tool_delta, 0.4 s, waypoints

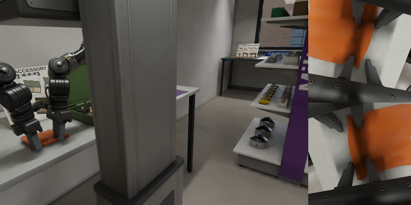R -408 374 748, -13 99 -10, -81 -5 59, 29. L -460 374 673, 5 99 15, 80 5 -59, 28. Base. Camera 391, -1 30 95, 100 2 0

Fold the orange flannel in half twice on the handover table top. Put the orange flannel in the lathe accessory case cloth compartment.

R500505501500500500489 L500494501500500500491
